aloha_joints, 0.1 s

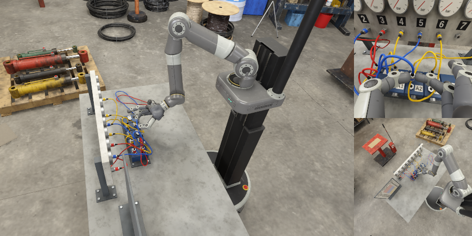R joints 28 60 8 129 1 -77 102, 613 -103 981, 86 3 -51, 3 -100 -2, 7, tips 0 -17 159, 30 95 176, 0 13 162, -30 96 176. Torso joints 968. Base. Camera 835 868 1989, -32 -65 -69, -93 37 8
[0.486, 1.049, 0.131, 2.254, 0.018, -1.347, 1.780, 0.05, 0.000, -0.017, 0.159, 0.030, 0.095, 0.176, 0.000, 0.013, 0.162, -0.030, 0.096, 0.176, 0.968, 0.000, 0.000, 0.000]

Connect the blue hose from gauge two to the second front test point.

[0.478, 1.082, 0.125, 2.234, 0.025, -1.364, 1.787, 0.00, 0.000, 0.003, 0.145, 0.030, 0.095, 0.176, 0.000, -0.017, 0.140, -0.030, 0.094, 0.176, 0.970, 0.000, 0.000, 0.000]
